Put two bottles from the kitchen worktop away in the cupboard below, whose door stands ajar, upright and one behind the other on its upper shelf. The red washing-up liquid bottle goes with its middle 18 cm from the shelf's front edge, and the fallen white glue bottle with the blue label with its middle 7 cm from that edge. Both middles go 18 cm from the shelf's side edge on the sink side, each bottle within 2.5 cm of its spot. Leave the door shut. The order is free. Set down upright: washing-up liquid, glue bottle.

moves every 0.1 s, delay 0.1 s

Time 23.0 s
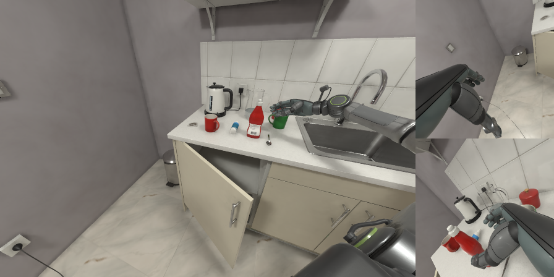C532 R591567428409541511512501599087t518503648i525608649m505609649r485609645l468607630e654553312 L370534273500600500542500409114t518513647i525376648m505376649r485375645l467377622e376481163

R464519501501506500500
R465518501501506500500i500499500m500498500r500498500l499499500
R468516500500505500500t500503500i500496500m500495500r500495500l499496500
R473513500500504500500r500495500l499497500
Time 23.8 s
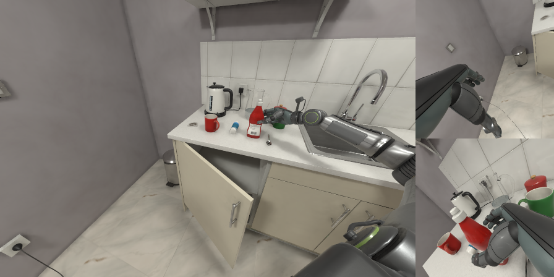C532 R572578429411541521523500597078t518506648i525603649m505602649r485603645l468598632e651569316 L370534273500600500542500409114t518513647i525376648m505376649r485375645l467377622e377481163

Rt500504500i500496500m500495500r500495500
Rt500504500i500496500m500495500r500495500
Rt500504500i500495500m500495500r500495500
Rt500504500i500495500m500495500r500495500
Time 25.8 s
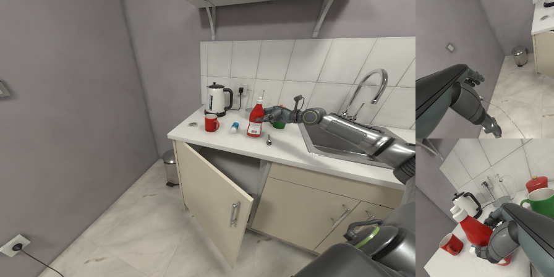C532 R570574428411541522524500597043t518525648i525586649m504586649r485582645l467604630e651565315 L370534273500600499542500409114t518513647i525376648m505376649r485375645l467377622e376481162

R498481494
hold
hold
R500496498
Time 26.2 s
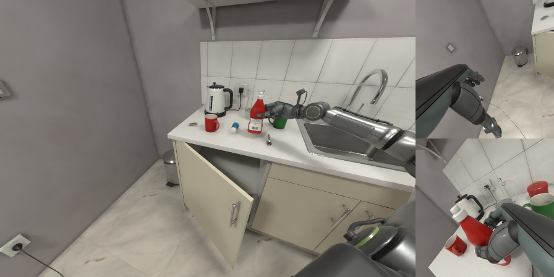C532 R570568427411541522524500597043t518525648i525586649m504586649r485582645l467603630e652559315 L370534273500600500542500409114t518513647i525376648m505376649r485375645l467377622e377481162

hold
hold
R492496491
R484496483500499500500
R472495471500497501500
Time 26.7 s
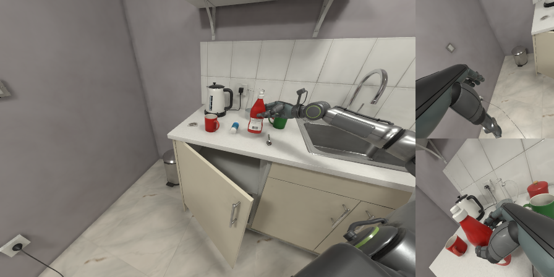C532 R569568426411540522524500597043t518525648i525586649m504586649r485582645l467603630e652558314 L370534273500600500542500409114t518513647i525376648m505376649r485375645l467377622e376481162

R464495462500496501500 L499500497
R456495452499495501500
R451497446499494500500
R449500441499492500500
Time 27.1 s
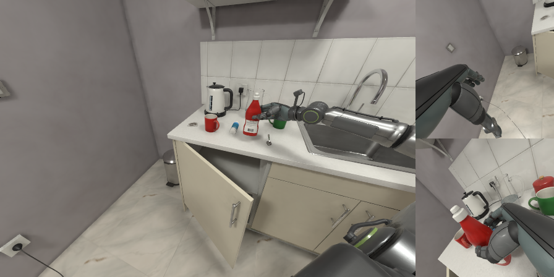C532 R559567416410540519521500598043t518525648i525586649m504586649r485582645l467603630e654551312 L370534273500600500542500409114t518513647i525376648m505376649r485375645l467377622e376481162

R451505438499491500500
R456512436499491500500
R462521435499492500500
R471533436500493500500
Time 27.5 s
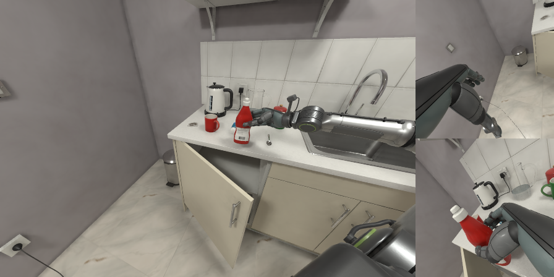C532 R544569398409540511512501599043t518525648i525586649m504586649r485582645l467603630e654545310 L370534273500600499542500409114t518513647i525376648m505376649r485375645l467377622e377481162

R480544440
R490553446501497500500
R498559453501499500500t505539487r500493498l500499500
R504561463501501500500
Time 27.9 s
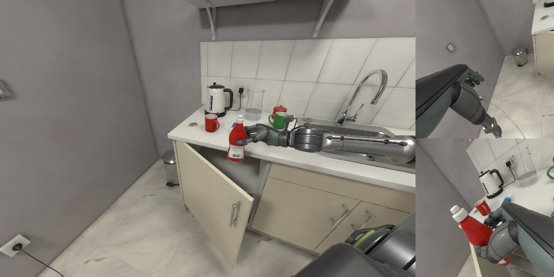C532 R536582379409541506507500600043t518525648i525586649m504586649r485582645l467603630e657554307 L370534273500600500542500409114t518513647i525376648m505376649r485375645l467377622e377481163

R507561471501504501500
R508558480501506501500
R507555488500508501500
R506552494500510501500
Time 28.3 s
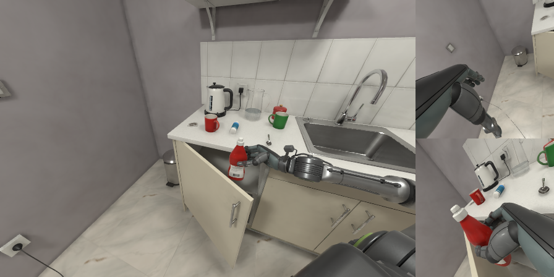C532 R537602369409539510511499599043t518525648i525586649m504586649r485581645l467602630e658584296 L370534273500600500542500409114t518513647i525376648m505376649r485375645l467377622e376481163

R505551500499511500500
R504551506499513500500
R504551511499515500500
R503552520500517500500
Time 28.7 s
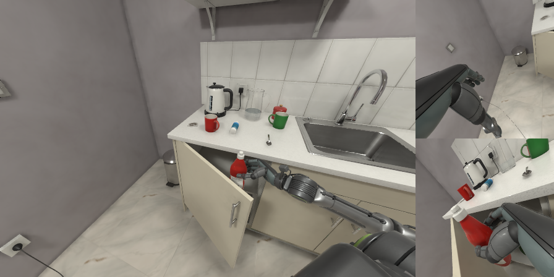C532 R539619369410539521522499597043t518525648i525586649m504586649r485581645l467602630e649613282 L370534273500600500542500409114t518513647i525376648m505376649r485375645l467377622e377481163

R504553530499519500500
R505553540499521499500
R506551548499523499500
R507546555500523499500
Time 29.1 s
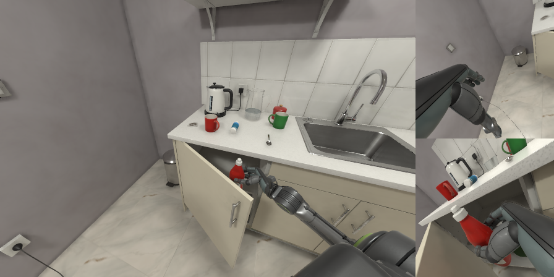C532 R541636379416539538541500591043t519525648i525586649m504586649r485581645l467602630e631637272 L370534273500600500542500409114t518513647i525376648m505376649r485375645l467377622e377481163

R508541560500523500500
R509535564500523500500
R511531566500523500500
R513527568500522500500
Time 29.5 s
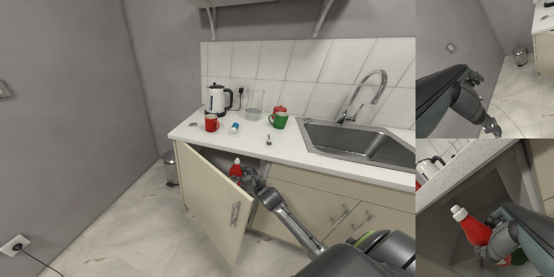C532 R544652398428540557562500579043t519525648i525586649m504586649r485581645l467602630e611650276 L370535273500600500542500409114t518513647i525376648m505376649r485375645l467377622e377481163

R515524569500522500500
R516520569501521500500
R517517567501520500500t503539487i500474493m501490497l500499500
R517514563501519500500
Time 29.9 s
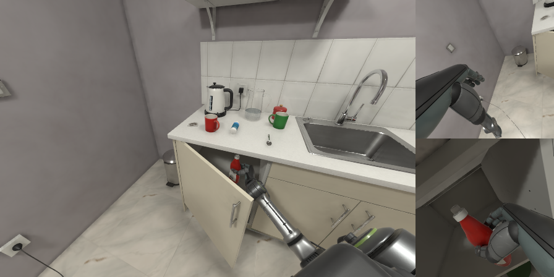C532 R548661420443540571578501562043t519525648i525586649m504586649r485581645l467602630e597653290 L370534273500600500542500409114t518513647i525376648m505376649r485375645l467377622e377481162

R517511559501517500500
R516507554501516500500
R515505550500514500500
R514503544500513500500
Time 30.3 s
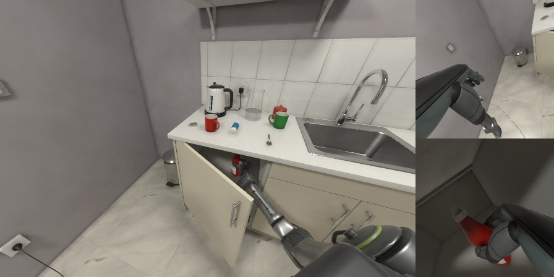C532 R553667440456539581588501547043t518525648i525586650m505586649r485581645l467601630e586650306 L370534273500600500542500409114t518513647i525376648m505376649r485375645l467377622e377481162

R513503538500511500500
R511505529500509500500
R509509520
R506511512500504500500
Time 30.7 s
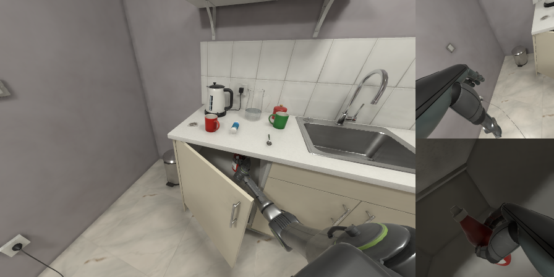C532 R557670453466540585593501536043t518525648i525586650m505586649r485581645l467601630e579645318 L370534273500600500542500409114t518513647i525376648m505376649r485375645l467377622e377481162

R505510506
R503507502
hold
hold
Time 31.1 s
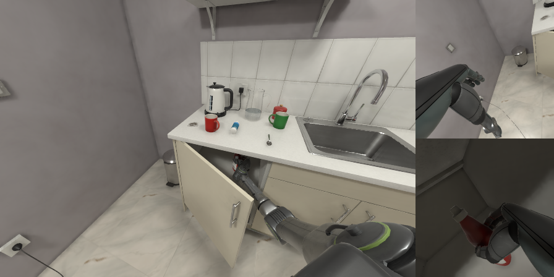C532 R559675456469540586594501533043t518525648i525586650m505586649r485581645l467601630e575644321 L370534273500600500542500409114t518513647i525376648m505376649r485375645l467377622e377481162

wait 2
R500499500t502529492i499482495m500493498r501496499l500499500
R499498499t500509499i500495499m500498500r500499500l500499500
Rt500499500i500501500m500501500r500501500l500501500
R498497498l500502500
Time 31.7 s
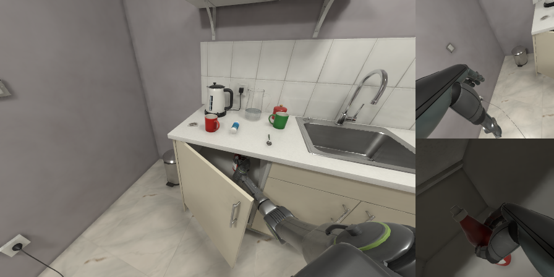C532 R559675457469540586594501533044t518524648i525586650m505586649r485581645l467600630e575644321 L370534273500600500542500409114t518513647i525376648m505376649r485375645l467377622e377481162

Ri500501500m500501500r500501500l500502500
Rt501500500i500501500m500501500r500501500l500502500
R500498499t501498500i500503500m500503500r500503500l501500501
Rt501494500i500507500m500508500r500508500l500506499
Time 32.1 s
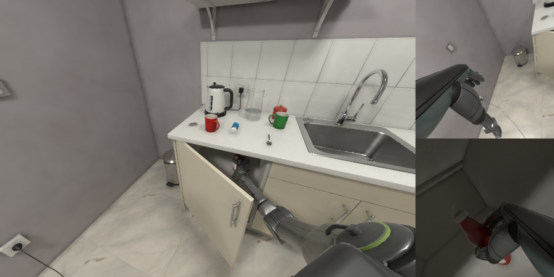C532 R558674456469540586594501533048t518522648i525588650m505588649r485583645l467602630e575644321 L370534273500600500542500409114t518513647i525376648m505376649r485375645l467377622e377481162

Rt500492500i500509500m500510500r500514499l500509497
Rt499491500i500510500m500511500r500515500l500511496
Rt499491500i500509500m500510500r500512500l500509496
Rt500494500m500505500
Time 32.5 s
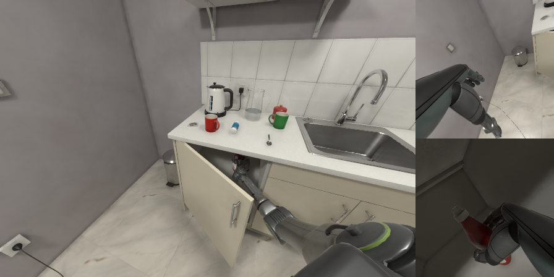C532 R558674456469540586594501533066t518514648i525597650m505598649r485597644l467611628e575644321 L370534273500600500542500409114t518513647i525376648m505376649r485375645l467377622e377481162

R502500500t500497500
Rm500499500l499502499
Rl499502499
Rl499501500
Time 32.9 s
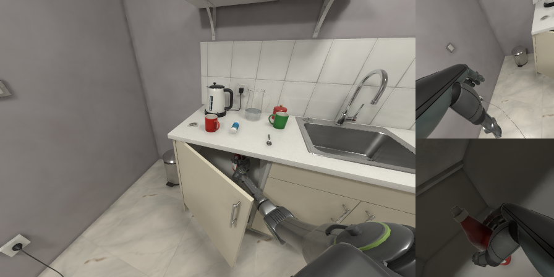C532 R558674457469540586594501533077t518509648i525603650m505603649r485603645l468614627e575644321 L370534273500600500542500409114t518513647i525376648m505376649r485375645l467377622e377481162

Rl500501500
hold
Rl500499501
R503499494t500496500i500504500m500504500r500504500l500503499
R507498484t500493500i500507500m500507500r500507500l500505498
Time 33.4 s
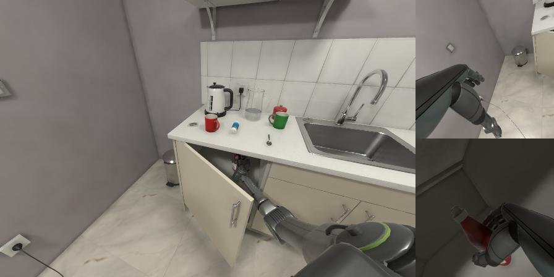C532 R559674457469540586594501533076t518508648i525603650m505603649r485603645l467613627e575644321 L370534273500600500542500409114t518513647i525376648m505376649r485375645l467377622e377481162

R509495469500499500500l500504498
R508490453499496498500l500501500
R501485441497491496500
R487478435495484492500l499500500
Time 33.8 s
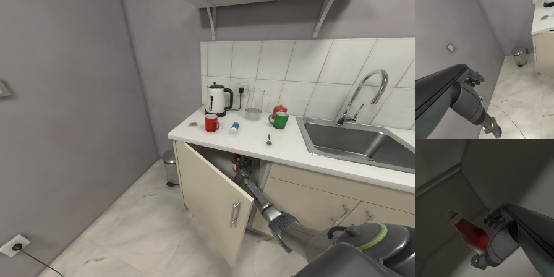C532 R561673449469541586594501534090t518502648i526610650m505609649r485610645l467615626e580647314 L370534273500600500542500409114t518513647i525376648m505376649r485375645l467377622e377481162

R474473434494477488500l500499501
R466468434494471486500l500498501
R465467434494467484500l500497501
R468465433494464484500l500498501
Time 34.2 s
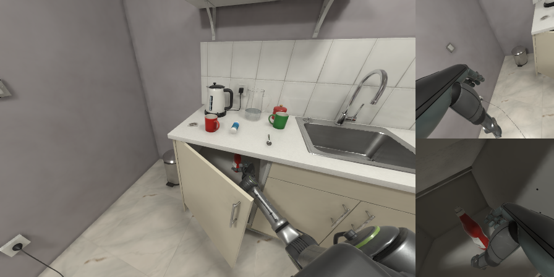C532 R555667428458550576585493552090t518501648i526610650m505609649r485610645l467614627e591653297 L370534273500600500542500409114t518513647i525376648m505376649r485375645l467377622e377481163

R472465433494463484500
R477465433495462484500
R481466434496461484500
R485466436497461483500
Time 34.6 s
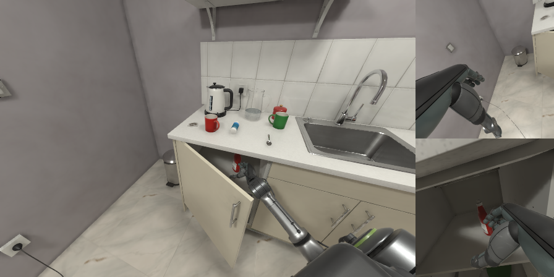C532 R545656406444563553558485580090t518501648i526610650m505610649r485610645l467612628e605651287 L370535273500600500542500409114t518513647i525376648m505376649r485375645l467377622e377481163

R487465438498462483500
R489464440499462482500
R489463442500463482500
R490462447502463481500
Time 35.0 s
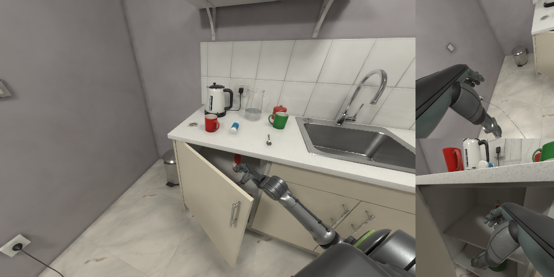C532 R540646386441575528519479596090t518501648i526610650m505610649r485610645l467612628e624640286 L370535273500600500542500409114t518513647i525376648m505376649r485375645l467377622e377481163

R489458454504464481500
R489453463505464480500
R489446474506465480500
R489438489507466479500
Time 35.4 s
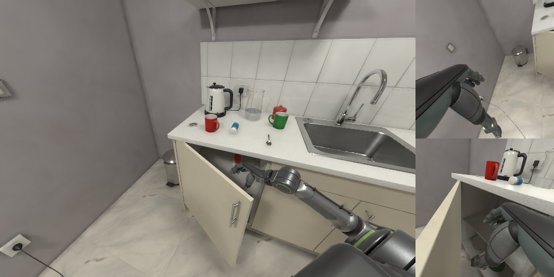C532 R537635369451587510476476594090t518501648i525610650m505610649r485610645l467612628e639622294 L370534273500600500542500409114t518513647i525376648m505376649r485375645l467377622e377481163

R490432505508468480500
R492429523509471481500
R496431538509475483500t500502500m500498500r500498500l500498501
R500436552508479485500t500506500i499496500m500494500r500494500l500495502
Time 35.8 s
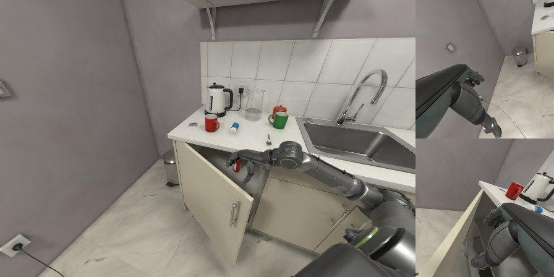C532 R535618367467594504444477580090t518501648i525610650m505610649r485610645l467612628e642600315 L370534273500600500542500409114t518513647i525376648m505376649r485375645l467377622e377481163

R504443561508483487500t500509500i499493500m500491500r500491500l500492502
R508452568507485489500t500510500i500490500m500495500r500495500l500490501
R510460573506487490500t500504500i500491500m500495500r500495500l500496500
R512467576505489491500t500503500i500497500m500496500r500496500l500498500
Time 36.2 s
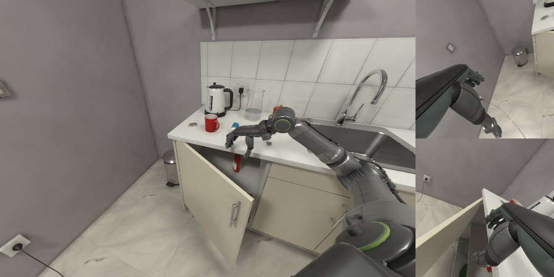C532 R536597387484598507422483560075t518510648i525603650m505602649r485602645l467603630e632590334 L370534273500600500542500409114t518513647i525376648m505376649r485375645l467377622e377481163

R513473578504490491500t500499500i500501500m500499500
R513477577504491492500t500509500i500497500m500498500
R513480576504491492500t500501500i500498500
R512483574504492492500t500504500m500498500
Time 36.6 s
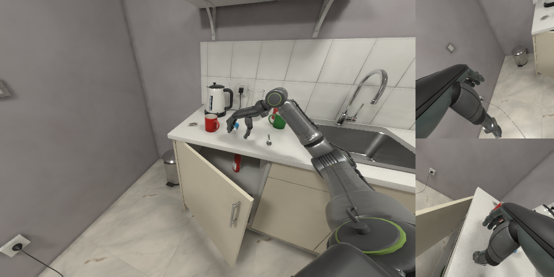C532 R540588412492599510414488550069t518513648i525599650m505599649r485598645l467601630e615587348 L370534273500600500542500409114t518513647i525376648m505376649r485375645l467377622e377481162

R511486571504493492500t500498500
R510488566504494492500
R509490559504495492500t500498500
R507492549504496493500
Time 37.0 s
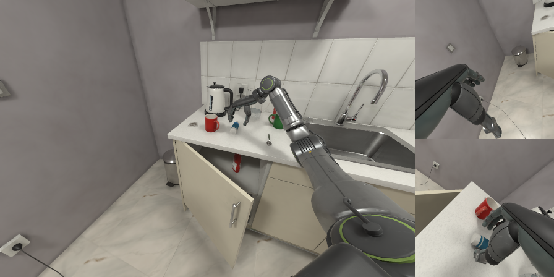C532 R544583435498599512409493541065t518515648i525597650m505598649r485598645l467601630e598579359 L370534273500600500542500409114t518513647i525376648m505376649r485375645l467377622e377481162

R506494539503497494500
R504496528503498495500
R503498519502498496500
R502499511
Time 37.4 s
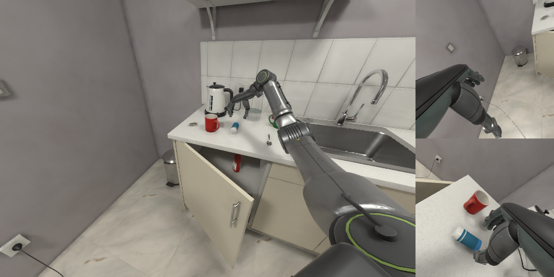C532 R546581449503599514407498536066t518514648i525597650m505598649r485598645l467601630e585569365 L370534272500600500542500409114t518513647i525376648m505376649r485375645l467377622e377481162

hold
hold
hold
hold
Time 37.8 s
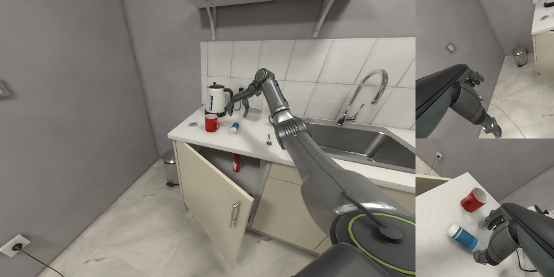C532 R546581452506599516406500535066t518514648i525597650m505598649r485598645l467601630e582566366 L370534272500600500542500409114t518513647i525376648m505376649r485375645l467377622e377481162

R500510500
R500521502
R500532504
R500537505501500500500
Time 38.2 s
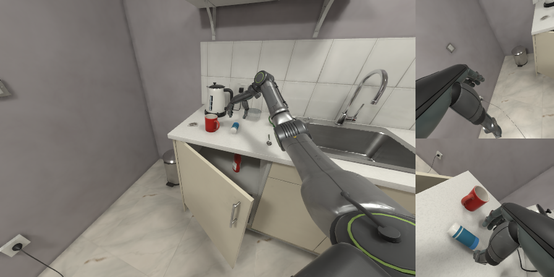C532 R546584453506599516406500535066t518514648i525597650m505598649r485598645l467601630e583568366 L370534272500600500542500409114t518513647i525376648m505376649r485375645l467377622e377481162

R501536504
R501532504t500502500i500499500m500498500r500498500l500499500
R500526502t500505500i500495500m500495500r500495500l500496500
R500520502m500495500l500496500
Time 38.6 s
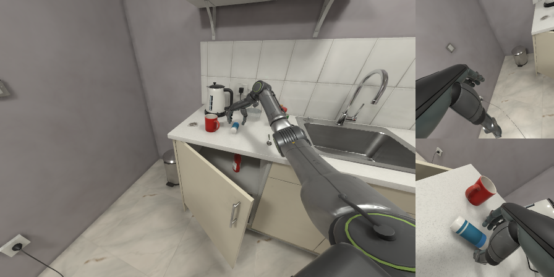C532 R546596455506598516407500536064t518515648i525597650m505597649r485597645l467600630e583574365 L370534272500600500542500409114t518513647i525376648m505376649r485375645l467377622e377481162

R500513500t500505500i500495500m500495500r500495500l500496500
R500506500t500504500i500494500m500495500r500495500l500496500
Rt500504500i500494500m500495500r500495500l500496500
Rt500504500i500493500m500495500r500495500l500496500
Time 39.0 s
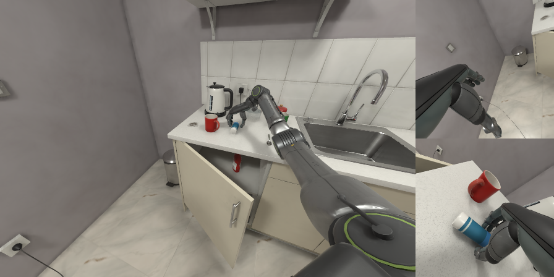C532 R546601455506598516406500535051t518520648i525589650m505590649r485591645l467595630e583577365 L370534272500600500542500409114t518513647i525376648m505376649r485375645l467377622e377481162

Rt500504500i500493500m500495500r500495500l500496500
Rt500504500i500493500m500495500r500495500l500496500
Rt500505500i500493500m500495500r500495500l500496500
Rt500505500i500493500m500495500r500495500l500495500
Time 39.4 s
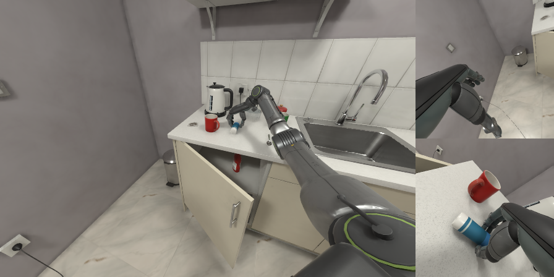C532 R546601456506598517406499535040t518525648i525581650m505583649r485584645l467590630e583577365 L370534272500600500542500409114t518513647i525376648m505376649r485375645l467377622e377481162

Rt500500499i500498499m500495500r500495500l500495500
Rm500495500r500495500l500495500
Rt500509498i500492498m500498499r500494500l500494500
Rt502526494i500485496m500496498r500493500l500492500
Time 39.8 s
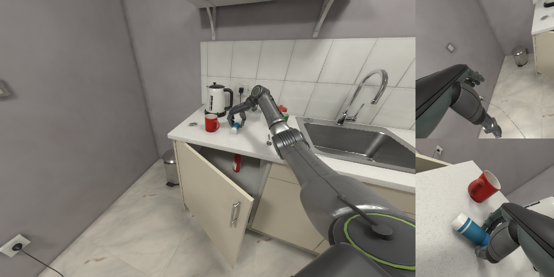C532 R546601455506598517406499535037t518524648i525579649m505579650r485578645l467583630e583577365 L370534272500600500542500409114t518513647i525376648m505376649r485375645l467377622e377481162

Rt503540488i499478494m500493497l500492500
Rt504543485i499476492m500490496
Ri499475491m500489496r501493497
Ri499474491r501492497
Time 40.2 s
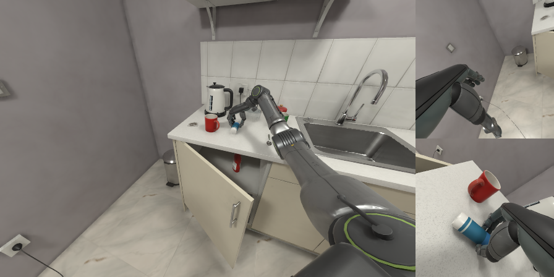C532 R546601455506598517406499535033t518528648i525579650m505579649r485575646l467575630e583577365 L370534272500600500542500409114t518513647i525376648m505376649r485375645l467377622e377481162

hold
R499498498r501494498
hold
hold
hold
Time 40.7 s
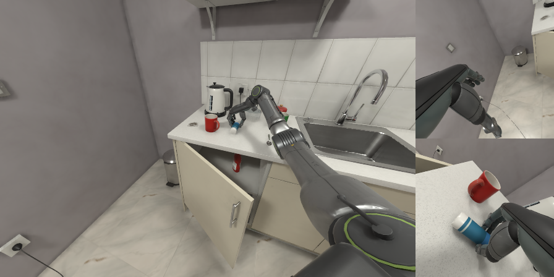C532 R546600455506598517406499535033t518528648i526579650m504579649r485574645l467575630e582577365 L370534272500600500542500409114t518513647i525376648m505376649r485375645l467377622e377481162

R499491496
R498483494
R498476491
R497473490
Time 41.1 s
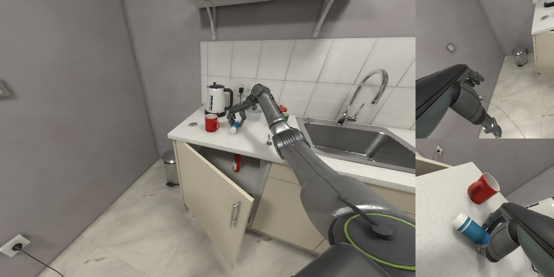C532 R545598454506598517407500535033t519528648i526579650m504579649r485574645l467575630e583577364 L370534272500600500542500409114t518513647i525376648m505376649r485375645l467377622e377481162

R497475491500499499500
R498480493
R499487495
hold
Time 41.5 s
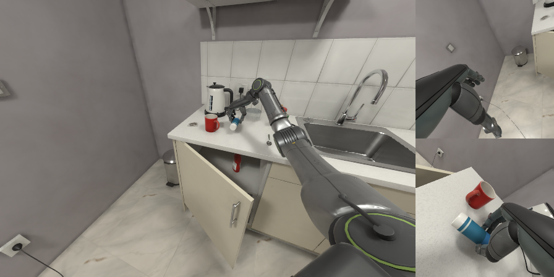C532 R545591452506598517406500535033t519528648i526579650m504579649r485574645l467575630e583574365 L370534272500600500542500409114t518513647i525376648m505376649r485375645l467377622e377481162

R500496498
hold
hold
hold
R500496490502498500500
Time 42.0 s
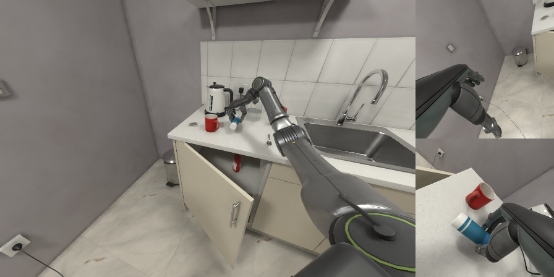C532 R545590452507598517406500535033t519528648i526579650m504579649r485574645l467575630e583574365 L370534272500600500542500409114t518513647i525376648m505376649r485375645l467377622e377481162

R500494481504496500500
R499493466507492500500
R499493455508490499500
R497493444510487499500
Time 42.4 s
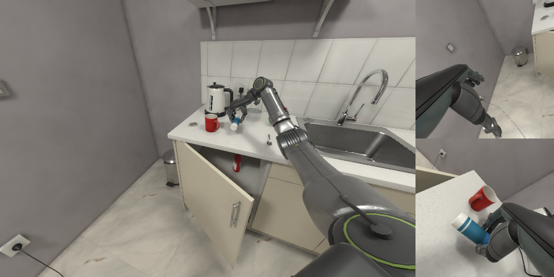C532 R545589448506598521405499531033t519528648i526579650m504579649r485574645l467575630e588577363 L370534272500600500542500409114t518513647i525376648m505376649r485375645l467377622e377481162

R497494437511486498500
R496495432512484498500
R496497428513484497500
R496500424514483496500t502540485m501489495
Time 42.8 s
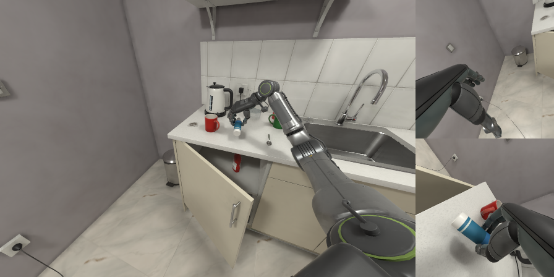C532 R544587430504594534402498517033t519528648i526579650m504579649r485574645l467575630e603585355 L370534272500600500542500409114t518513647i525376648m505376649r485375645l467377622e376481162

R496505420516482496500
R496512417517480495500
R498521417519480494500
R499530420520479493500
